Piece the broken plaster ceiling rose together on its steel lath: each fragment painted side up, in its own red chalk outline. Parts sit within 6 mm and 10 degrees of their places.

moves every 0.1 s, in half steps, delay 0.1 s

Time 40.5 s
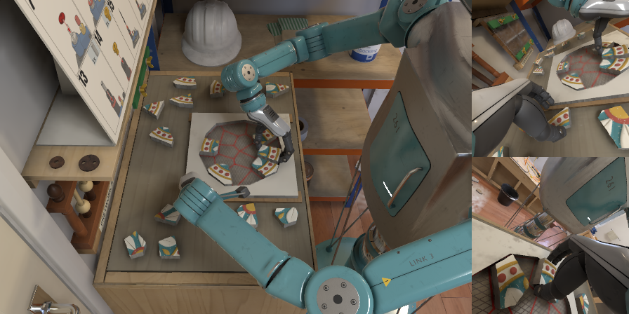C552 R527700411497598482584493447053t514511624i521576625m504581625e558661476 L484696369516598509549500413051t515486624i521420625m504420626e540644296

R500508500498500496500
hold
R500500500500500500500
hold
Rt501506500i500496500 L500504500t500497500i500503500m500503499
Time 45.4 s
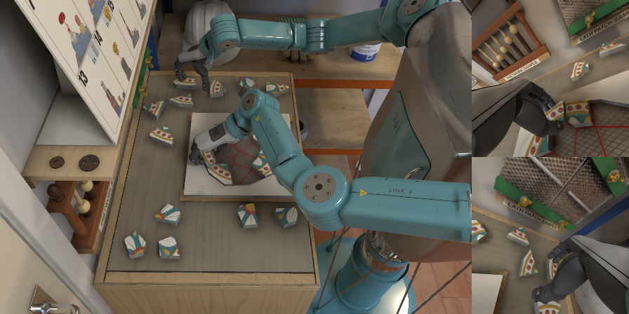C552 R473690468500600500415500553068t515505624i521588625m504588625e560659480 L486700407490599513594505533028t515476625i521432625m504433625e541645340

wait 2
L500500500
hold
R501498502500502500500t500503500i500497500m500497500 Lt501494499i499504499m500502500
R501490511500508500500i500499500m500499500 Lt500498500i500501500m500501500
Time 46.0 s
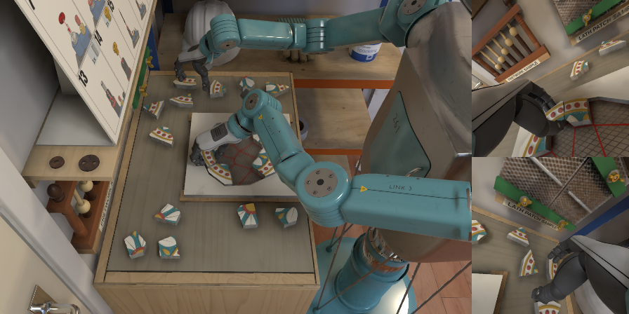C552 R473690468500600500415500553068t515505624i521588625m504588625e560659480 L486701407488599510594508533028t515476625i521432625m504433625e543645342

R500476525500520500500t500507500i500496500m500498500 Lt500501500i500499500m500499500
R499454550501540502500t500504500m500497500 L499502498t500501500i500498500m500498500
R500438568501552502500t500503500m500498500 L499498498t500502500i500498500m500497500
R500446559500544500500m500498500 L499484498t500502500i500497500m500497500
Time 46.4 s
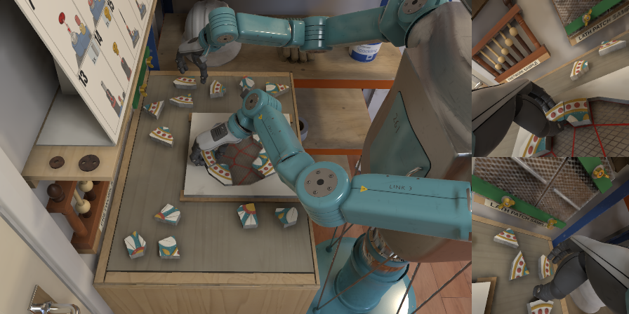C552 R473685474500600500425500566060t515510624i521584625m504586625e558657480 L486701407488599510594508533031t515477625i521431625m504433625e543645342

R500466538500530500500t500503500i500498500 L500468500t500505500i500495500m500494500
R500484518t499500500i500499500m500499500 L506462499497508499500t500510500i500490500m500489500
R500494504500504500500t500499500m500499500 L518462500496520497500t500511499i500488500m500487500
R500500500 L538460498495542496500e476482442
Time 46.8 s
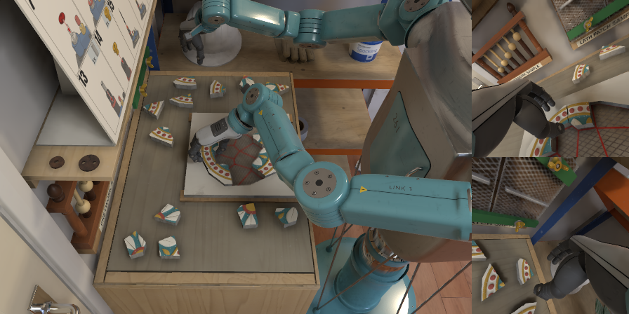C552 R473676483499600500443500582056t515512624i521583625m504584625e554653480 L486695407488599510595508530042t515482625i521425626m504426625e541643341

Rt500499500 L555456498492562493500e474476426
L566454497490574494500t500502500i500499500e477472424
L572452498490578494500e482470432
L572454500488576495500e486468444
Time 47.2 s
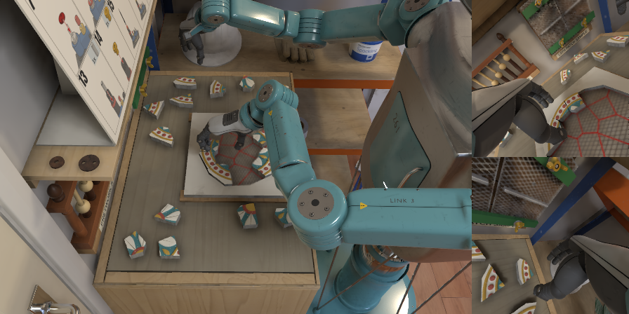C552 R473676483499600500443500582057t515511624i521583625m504583625e554653479 L497686406495600508599506490059t515490624i521416626m504416625e536639327

L568458500486570496500e489466458
L549468499490552498500
L528480501495532498500
L512492501499514498500
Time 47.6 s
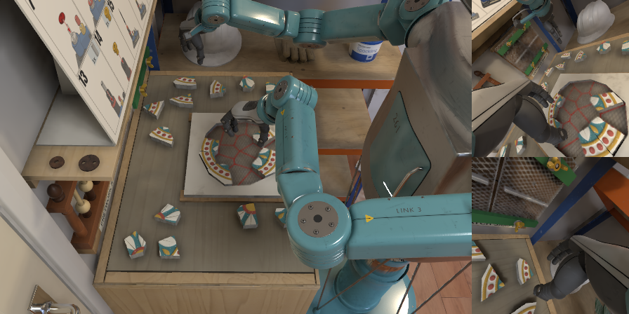C552 R473676483499600500443500582057t515511624i521583625m504583625e554653479 L511677406499600501583501444060t515491624i521416626m504416625e533632317

hold
hold
hold
B500504500
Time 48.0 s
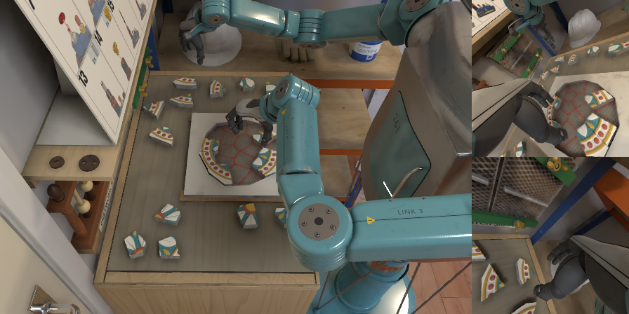C552 R473676483499600500443500582057t515511624i521583625m504583625e554653479 L513676406499600500579501439060t515491624i521416626m504416625e533632317

B501516500
B502532500
B503544500
L501498493500502500500 B503548500
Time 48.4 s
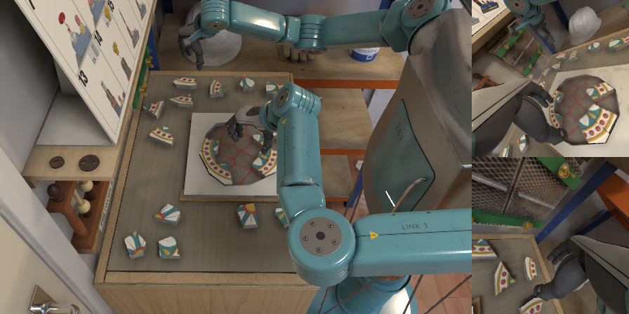C552 R472676474499600499443500582057t515511624i521583625m504583625e554653472 L512676397500600500579500439060t515491624i521416626m504416625e533632310

B502544500
L500500504500500500500 B501533500
B501517500
hold
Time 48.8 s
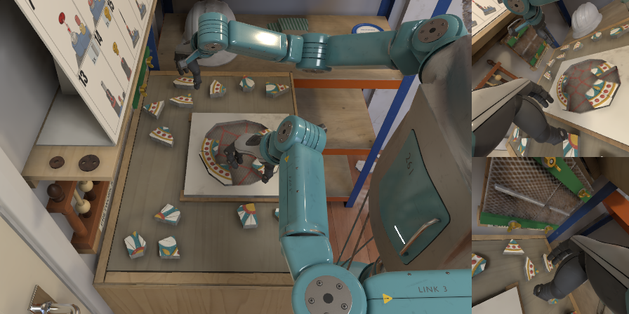C552 R472676456499600500443500582057t515511624i521583625m504583625e554653453 L512676378500600501579501438060t515491624i521416626m504416625e532632291

hold
hold
hold
hold
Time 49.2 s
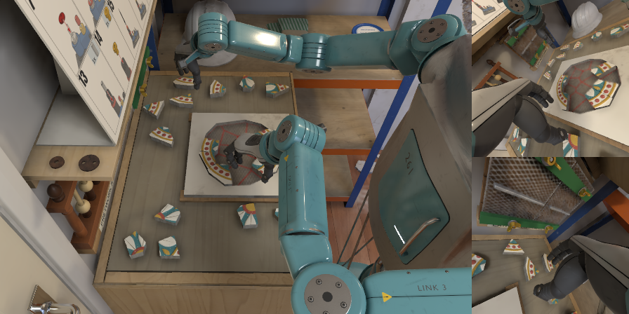C552 R472676457499600500443500582057t515511624i521583625m504583625e553653453 L512676379500600500579500438060t515491624i521416626m504416625e532632290

hold
hold
hold
hold
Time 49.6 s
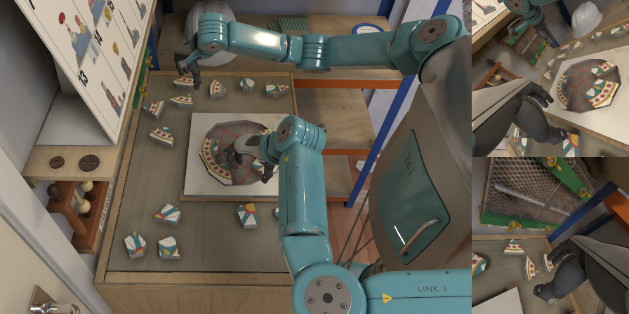C552 R472676456499600500443500582057t515511624i521583625m504583625e553653453 L512676379500600500579500438060t515491624i521416626m504416625e532632290

R500506500e498514492 L500506500e503526501
R498522501e495540482 L500522500e507568505
R499540498e494562476 L498540501e510602510
R499550498e493572474 L498548501e514612513
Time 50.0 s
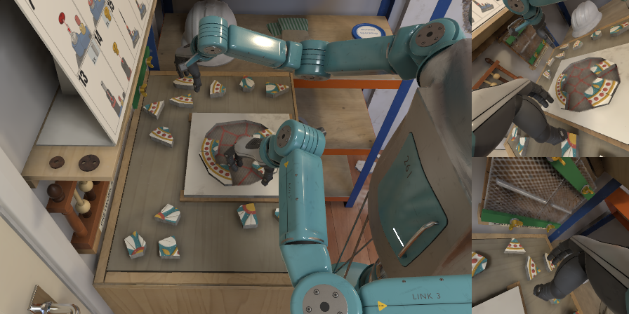C552 R472679456499600500443500582057t515511624i521583625m504583625e553657451 L512680379500600500579500438060t515491624i521416626m504416625e533638290

R500550500e492572472 L500548500500500500500e515606515
R501540502e490566473 L500542500e513596516
R500526500e489556474 L500528500e513582520
R500508500e490532476 L502510499e515556519
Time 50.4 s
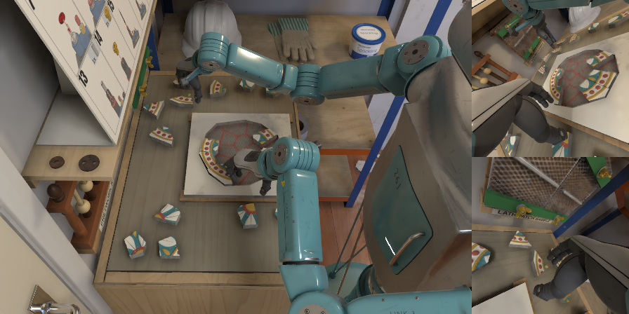C552 R472689456499600499443500582057t515511624i521583625m504583625e552672445 L512689379500600501579500438060t515491624i521416626m504416625e536661293

Re495510487 Le510524510
hold
hold
L498502501
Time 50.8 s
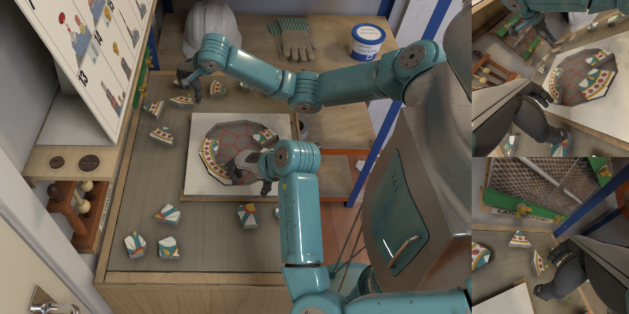C552 R472689456499600500443500582057t515511624i521583625m504583625e550676442 L512690379500600500579500438060t515491624i521416626m504416625e538668295

R500502496500498500500t500498500i500502500m500501500 L499500498500502500500
R498502483502494499500 L506500490500510500500
R492502464503484496500 L516500475500524500500
R484502427505468493500 L531502452500550500500
